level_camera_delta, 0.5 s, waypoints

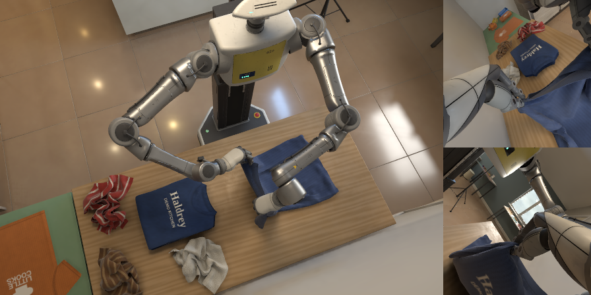R 110 1340 414, 56 83 4, 63 -46 63, 0, tips 17 41 135, 24 55 136, 7 53 136, -11 51 132. L 178 1340 220, 17 98 6, 93 -18 32, 0, tips 17 -41 135, 26 -54 136, 7 -54 136, -11 -51 132. Base. Camera 2459, 0 94 33, 100 0 0

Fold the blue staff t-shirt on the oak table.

R483517495500503503500t503526489i498484494m499492496 L483517494500501500501t503474489i495514495m499509495r500499500 B500500500
